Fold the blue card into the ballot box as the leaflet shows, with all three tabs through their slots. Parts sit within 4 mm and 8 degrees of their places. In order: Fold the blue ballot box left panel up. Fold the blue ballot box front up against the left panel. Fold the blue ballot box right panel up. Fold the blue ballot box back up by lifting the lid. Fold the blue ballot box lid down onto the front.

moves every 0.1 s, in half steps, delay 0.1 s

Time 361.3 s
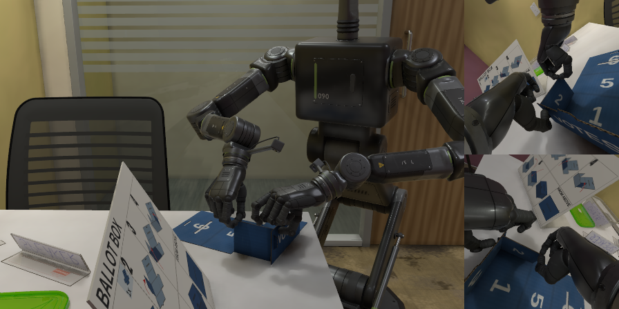C516 R500607469513599492449500414000t518538605i520551605m506545563r490543556l478542551e479564569 L518604459454588487583548528027t516482606i516424608m506456574r490460566l478461560e638564476

L528466520504490496500
L533454550507482490500t499501500e523500505
L537462581509476487500e513512509
L539478593512474481500
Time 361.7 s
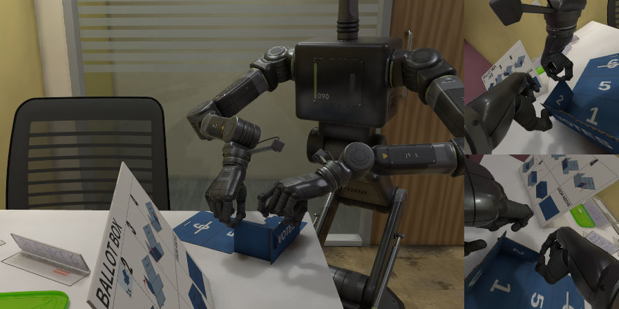C516 R500607469513599492449500414000t518538605i520551605m506545563r490543556l478542551e479564569 L523598465458590486583544535027t517482606i516424608m506456574r490460566l478461560e642564477

L535494603513472480500
L527498606515472478500
L519502610515474478500
L510502610515474478500e419534517
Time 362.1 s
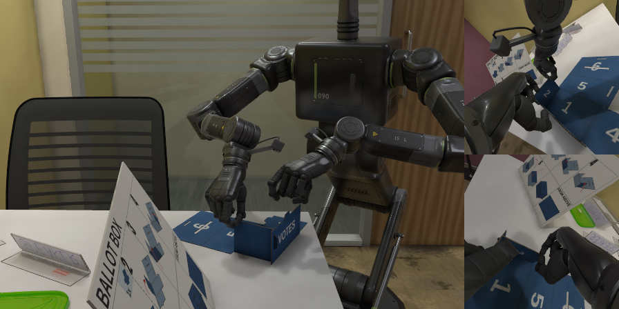C516 R500607469513599492449500414000t518538605i520551605m506545563r490543556l478542551e479564569 L530596484472595488579530554028t516482606i516424608m506456574r490460566l478461560e636570480

L499504610515474478500e399534524
L492508609513474480500e387536534
L487524605513476480500e392542547
L487544594512478481500e412542555
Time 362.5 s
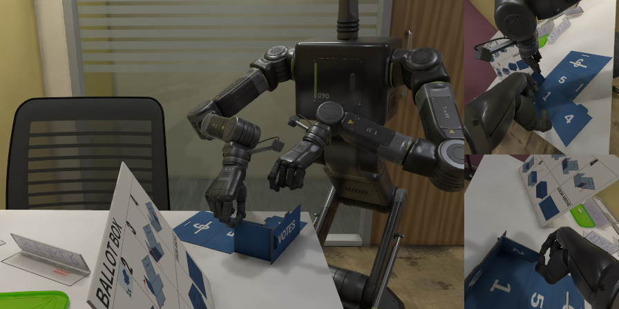C516 R500607469513599492449500414000t518538605i520551605m506545563r490543556l478542551e479564569 L530597502484599494572516567028t516482606i516424608m506456574r490460566l478461560e622575484

L490572567509484487500e455540549
L496588537e494534536
L501586514
L502566504500500500500
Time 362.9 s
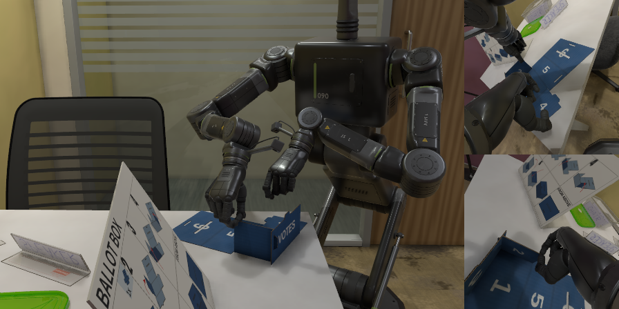C516 R500607469513599492449500414000t518538605i520551605m506545563r490543556l478542551e479564569 L529612516494600498565505575028t516482606i516424608m506456574r490460566l478461560e613584494

L503536500
hold
hold
hold
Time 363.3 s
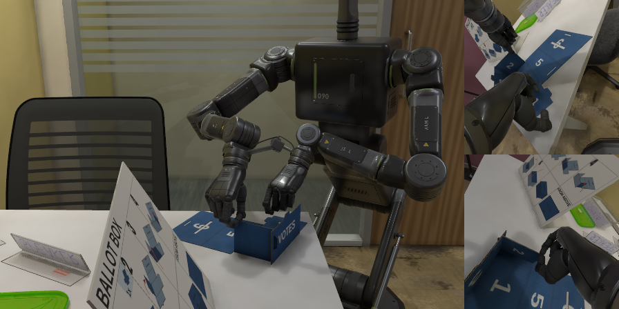C516 R500607469513599492449500414000t518538605i520551605m506545563r490543556l478542551e479564569 L529619516494600498565505576028t516482606i516424608m506456574r490460566l478461560e615586495

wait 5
L498514496
L497528494
L497532492
L497524494
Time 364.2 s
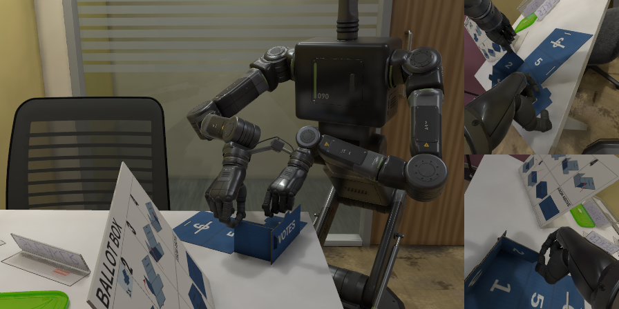C516 R500607469513599492449500414000t518538605i520551605m506545563r490543556l478542551e479564569 L528621516494600498565505576028t516482606i516424608m506456574r490460566l478461560e616586495

L497514492
L495508490
L494508486
L494508483
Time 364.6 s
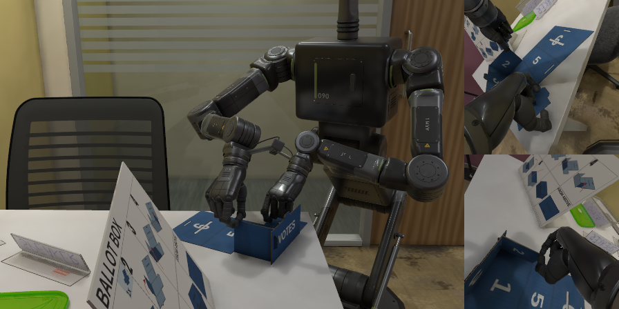C516 R500607469513599492449500414000t518538605i520551605m506545563r490543556l478542551e479564569 L527623515493600499566505575027t516482606i516424607m506456574r490460566l478461560e616587495

L497504489
L498498490e498494493
L500490492e495492493
L500480492t499499500e494490492
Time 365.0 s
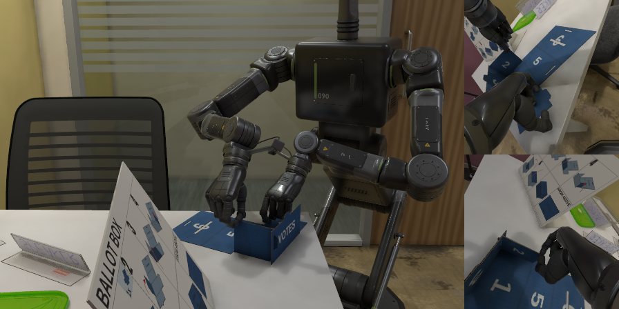C516 R500607469513599492449500414000t518538605i520551605m506545563r490543556l478542551e479564569 L527623513494600499566505575029t517484607i516424608m506456574r490460566l478461560e616586495

L497468492
L494462489
L492458485t498497499
L489456479
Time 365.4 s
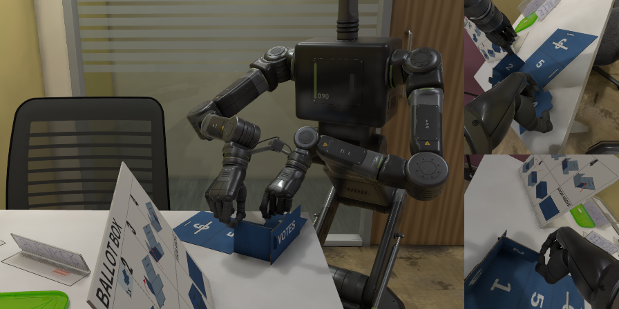C516 R500607469513599492449500414000t518538605i520551605m506545563r490543556l478542551e479564569 L526619512494600499566505575030t517485608i516424608m506456574r490460566l478461560e614584493

L488458475t498496498
L488460472499498501500
L494468483489498509500t498495498
L504478504479498516500e506498497
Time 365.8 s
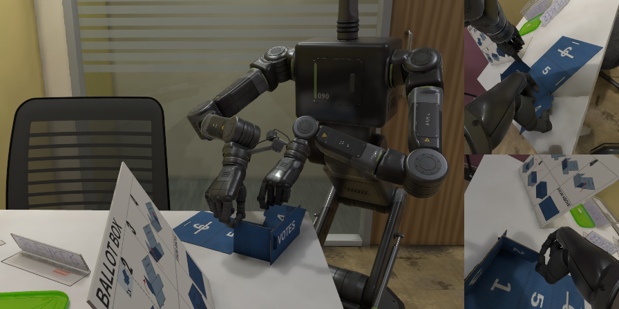C516 R500607469513599492449500414000t518538605i520551605m506545563r490543556l478542551e479564569 L524610508493600498565506576028t516483606i516424608m506456574r490460566l478461560e612581491

L518508530481500515500
L524540544
L521566536499500501500t501501500
L509570514t501502501
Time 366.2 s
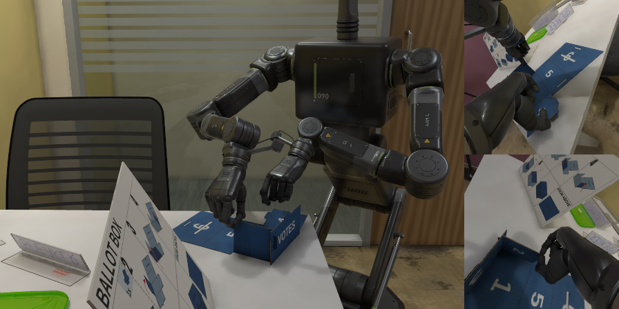C516 R500607469513599492449500414000t518538605i520551605m506545563r490543556l478542551e479564569 L527614513486598489564518575025t515480606i516424608m506456574r490460566l478461560e615585494

L495548487e511504502
L486520471
L490488469501498499500
L501476479506498497500
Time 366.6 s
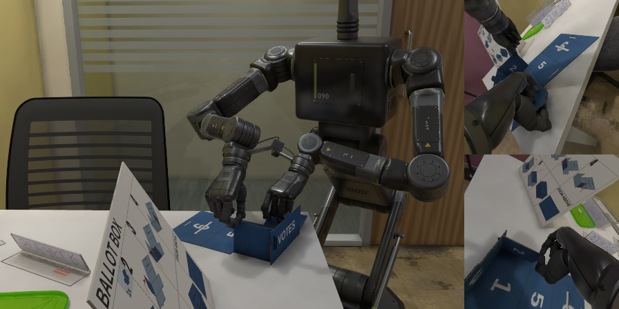C516 R500607469513599492449500414000t518538605i520551605m506545563r490543556l478542551e479564569 L526622511486598489564518575027t516482607i516424608m506456574r490460566l478461560e617586494

L505478491
Lt500501500
hold
hold
